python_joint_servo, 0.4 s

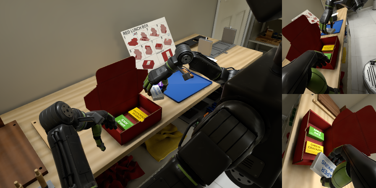R joints 45 23 -41 112 44 -86 -8, 485 -51 924, 22 -12 -97, 50 86 1, 46, tips 14 16 124, 21 77 126, 4 78 125, -12 77 122, -27 74 109. L joints 20 53 4 108 98 -97 -26, 379 291 961, -18 -21 -96, -51 85 -8, 75, tips 15 -1 124, 21 -92 125, 4 -91 125, -12 -92 122, -27 -93 108. Torso joints 402. Base. Camera -67 532 1482, 61 -54 -58, -68 -74 -3
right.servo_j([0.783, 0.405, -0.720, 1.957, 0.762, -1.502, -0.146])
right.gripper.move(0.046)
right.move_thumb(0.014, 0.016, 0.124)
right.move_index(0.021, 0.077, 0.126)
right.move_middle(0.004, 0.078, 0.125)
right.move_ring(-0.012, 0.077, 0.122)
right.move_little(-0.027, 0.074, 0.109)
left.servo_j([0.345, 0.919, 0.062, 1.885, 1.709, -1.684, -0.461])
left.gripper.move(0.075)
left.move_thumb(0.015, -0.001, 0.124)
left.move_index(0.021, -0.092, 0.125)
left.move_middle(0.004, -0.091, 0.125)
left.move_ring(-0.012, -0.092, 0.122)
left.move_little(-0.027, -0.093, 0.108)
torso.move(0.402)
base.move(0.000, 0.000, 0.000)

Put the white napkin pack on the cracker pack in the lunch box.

right.servo_j([0.866, 0.299, -0.782, 1.773, 0.928, -1.422, -0.426])
right.gripper.move(0.031)
right.move_thumb(0.016, 0.034, 0.121)
right.move_index(0.021, 0.066, 0.123)
right.move_middle(0.004, 0.072, 0.124)
right.move_ring(-0.012, 0.074, 0.122)
left.servo_j([0.344, 0.919, 0.063, 1.886, 1.709, -1.684, -0.460])
left.move_thumb(0.015, -0.002, 0.124)
left.move_ring(-0.013, -0.092, 0.122)
left.move_little(-0.027, -0.093, 0.109)
